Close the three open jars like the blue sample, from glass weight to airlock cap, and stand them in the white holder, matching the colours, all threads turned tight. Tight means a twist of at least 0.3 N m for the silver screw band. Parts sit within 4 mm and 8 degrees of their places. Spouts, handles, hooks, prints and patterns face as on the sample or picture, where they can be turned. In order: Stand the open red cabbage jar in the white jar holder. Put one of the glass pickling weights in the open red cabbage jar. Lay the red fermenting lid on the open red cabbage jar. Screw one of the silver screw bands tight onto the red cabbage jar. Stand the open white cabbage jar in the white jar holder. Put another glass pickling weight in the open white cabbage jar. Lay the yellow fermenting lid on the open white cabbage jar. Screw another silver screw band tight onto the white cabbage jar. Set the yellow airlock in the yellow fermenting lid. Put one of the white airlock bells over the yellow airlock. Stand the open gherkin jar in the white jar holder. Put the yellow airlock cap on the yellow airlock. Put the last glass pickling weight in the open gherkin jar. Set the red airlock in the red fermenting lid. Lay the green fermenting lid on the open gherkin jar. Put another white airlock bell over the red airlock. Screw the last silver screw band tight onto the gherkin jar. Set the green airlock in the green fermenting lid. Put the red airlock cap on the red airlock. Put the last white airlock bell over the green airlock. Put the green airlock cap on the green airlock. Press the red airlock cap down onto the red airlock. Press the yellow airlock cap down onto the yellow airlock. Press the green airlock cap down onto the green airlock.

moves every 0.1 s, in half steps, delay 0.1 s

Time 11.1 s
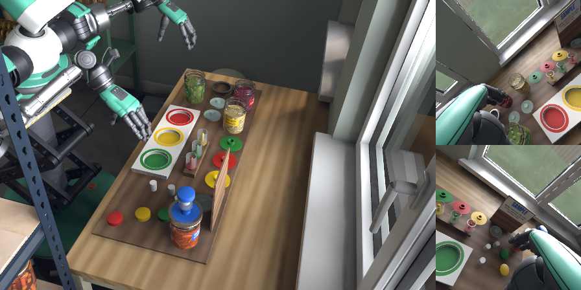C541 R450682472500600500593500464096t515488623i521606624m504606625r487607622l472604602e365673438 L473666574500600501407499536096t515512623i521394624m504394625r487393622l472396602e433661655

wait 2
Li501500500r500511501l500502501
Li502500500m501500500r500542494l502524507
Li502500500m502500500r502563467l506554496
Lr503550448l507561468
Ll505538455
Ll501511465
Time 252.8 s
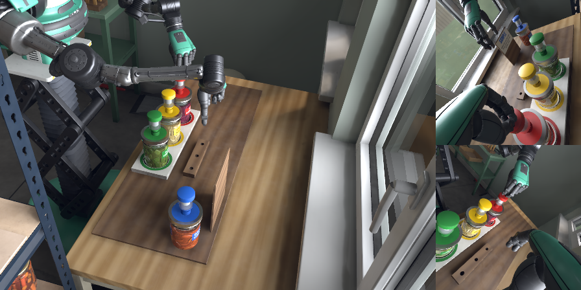C541 R502675486500600500499500600080t515499624i523594626m506594626r490540566l479539560e426634472 L477685558501600499450501586000t514456621i523451623m506449623r490457556l478458551e431668650

L503462492t502495498i500500501m500501499
L497444473t501507503i501495502m501496502r500503510l501503509
L486448452
L479466424
L477482405i500499500
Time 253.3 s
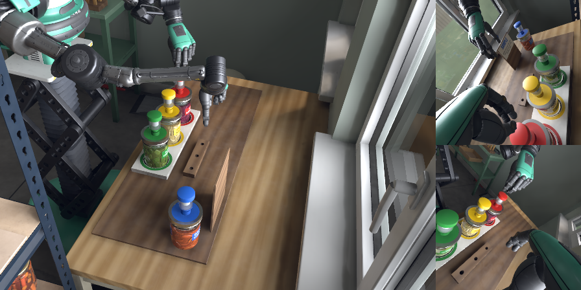C541 R502675486499600500499500600080t515499624i523594626m506594626r490540566l479539560e426634472 L476676551500600500450500586002t515461624i524445626m507445625r490460565l479461559e437667644

L477498399r500500501
L477512405m500499500
L484530431
L489542459
L495544483
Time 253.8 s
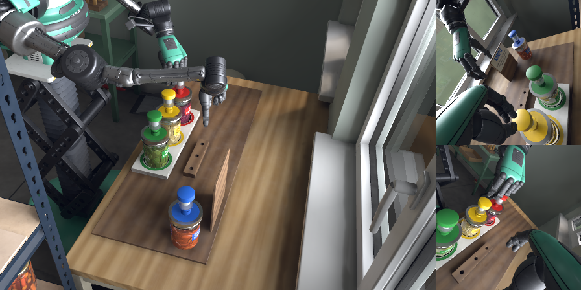C541 R502675485499600500499500600080t515499624i523594626m506594626r490540566l479539560e426634472 L471679529500600501450499587004t515462625i524444625m507444625r490460566l479461560e443669625

L498538496
L501534502
L501530502
L499536503
L501540502
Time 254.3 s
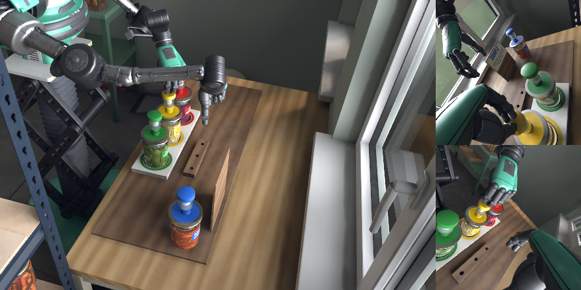C541 R502675486499600500499500600080t515499624i523594626m506594626r490540566l479539560e426634472 L471685528501600499450501587003t515463624i523445625m507444625r490460566l479461560e441671625

L501540502
hold
hold
L501530502
L501514502
L500488500
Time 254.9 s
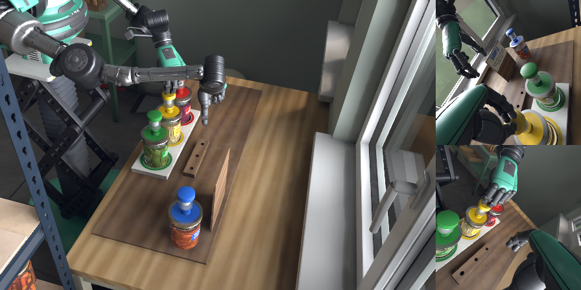C541 R502675486500600499499501600080t515499624i523594626m506594626r490540566l479539560e426634472 L470685528501600499450501587003t515462624i523444625m507444625r490460566l479461560e441671625

L499460494i501500500
L493444473
L484450448
L477468421
L475482404i499500500e526466424
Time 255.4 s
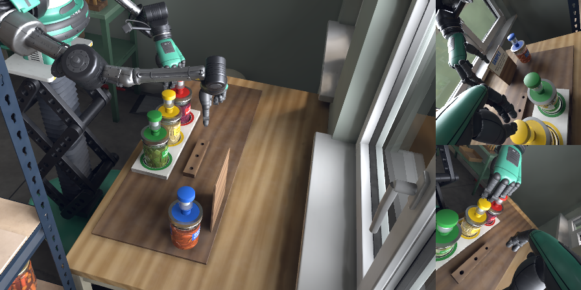C541 R502675486499600500499500600080t515499624i523594626m506594626r490540566l479539560e426634472 L469677523500600500450500586004t515463625i524444625m507444625r490460566l479461560e445668617

L474500398e521466426
L477512405
L482530427
L488542455
L494546481
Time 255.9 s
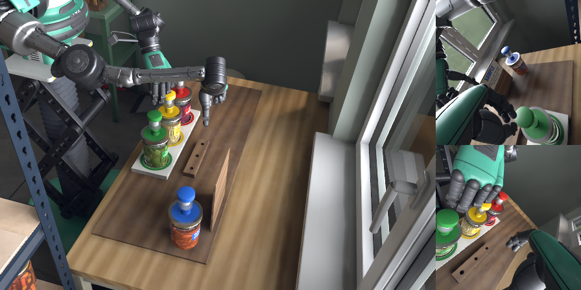C541 R503675486499600500499500600080t515499624i523594626m506594626r490540566l479539560e426634472 L464676501500600501450499587004t515463625i523444625m507444625r490460566l479461560e447663599

L498538494
L500532500
L501530502
L501536502
L501540502
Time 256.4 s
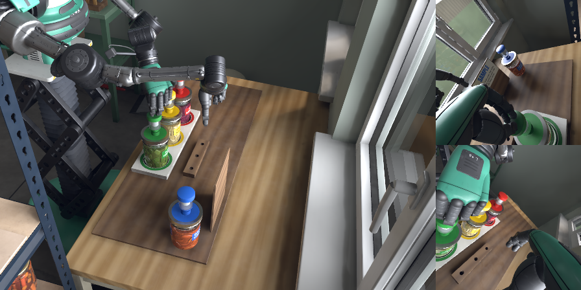C541 R502675486499600500499500600080t515499624i523594626m506594626r490540566l479539560e426634472 L463685497501600499450501587002t515462624i523445625m507444625r490460566l479461560e445665598

Li501499501
L503540501
hold
hold
L501528502t500505501i501494500m500497500
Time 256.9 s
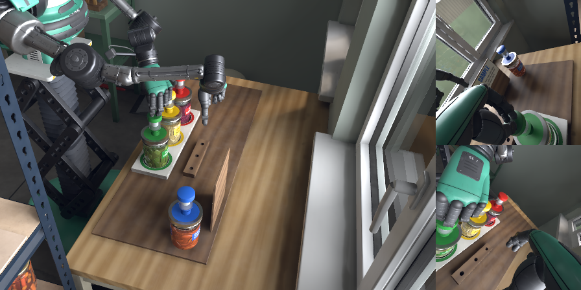C541 R502675486500600499499501600080t515499624i523594626m506594626r490540566l479539560e426634472 L463685497501600498450502587002t515462624i523446625m507444625r490460566l479461560e445666599

L501514502t500512501i501487500m500491500
L501486502t501520501i502480500m500486501
L496456506t501530500i502474499m500480500
L480438524t501527499i499479499m500481500
L458444544t500516499i498486500m500483500
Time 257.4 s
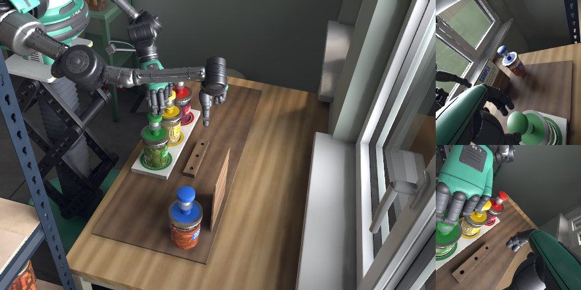C541 R503675485499600500499500600080t515499624i523594626m506594626r490540566l479539560e426634472 L462680498500600500450500587045t516484624i525422624m507426625r490460566l479461560e446665598

L439462565t499512500i499489501m500485500e505504543
L432478575t499508501i500491501m500488500e512496560
L433498572e510500563
L443512561i500498500e497510554
L461522541e490516537
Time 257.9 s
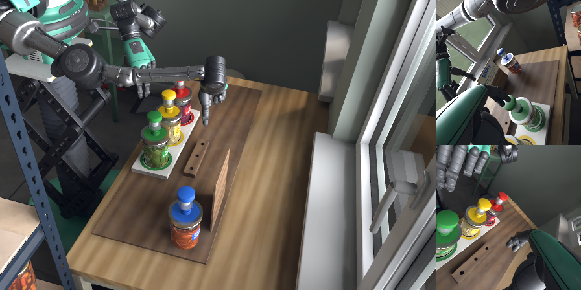C541 R502675486499600500499500600080t515499624i523594626m506594626r490540566l479539560e426634472 L447673514501600499450501586080t515501624i524406625m507406625r490460566l479461560e448664609

L480524519e490510524
L493518505
L498506501
hold
hold
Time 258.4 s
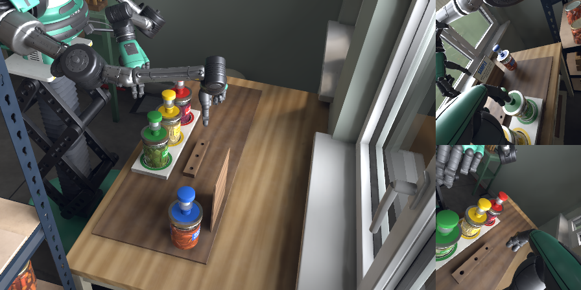C541 R502675486499600500499500600080t515499624i523594626m506594626r490540566l479539560e426634472 L443677518500600500450500587081t515501625i524406625m507406625r490460566l479461560e446667614

hold
hold
hold
hold
hold
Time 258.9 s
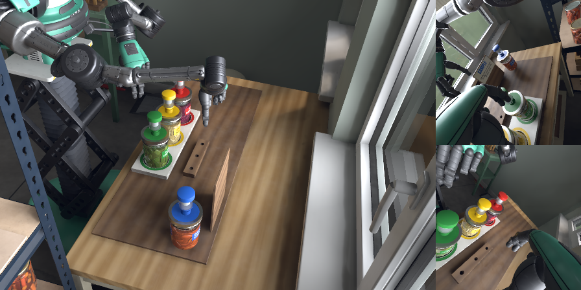C541 R502675486499600500499500600080t515499624i523594626m506594626r490540566l479539560e426634472 L443677518500600500450500587081t515501625i524406625m507406625r490460566l479461560e446667614

hold
hold
hold
hold
hold
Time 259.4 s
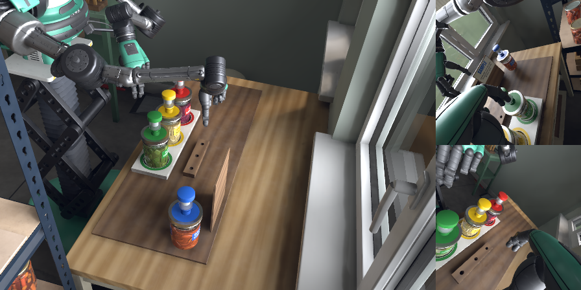C541 R502675486499600500499500600080t515499624i523594626m506594626r490540566l479539560e426634472 L443677518500600500450500587081t515501625i524406625m507406625r490460566l479461560e446667614

done
